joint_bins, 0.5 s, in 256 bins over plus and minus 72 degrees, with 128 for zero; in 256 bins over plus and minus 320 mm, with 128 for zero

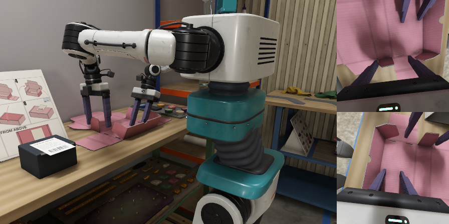R joints 87 30 -104 95 99 -52 -31, 460 -16 19, -1 43 -90, 100 2 0, 50. L joints 95 18 -109 65 105 -80 -45, 545 125 47, -9 0 -100, -100 -1 9, 110. Torso joints 388. Base. Camera -267 742 361, 57 -78 -26, -80 -59 1

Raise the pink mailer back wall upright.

128 128 128 128 128 128 128 100 135 133 128 139 137 120 134 217 128 128 128 128
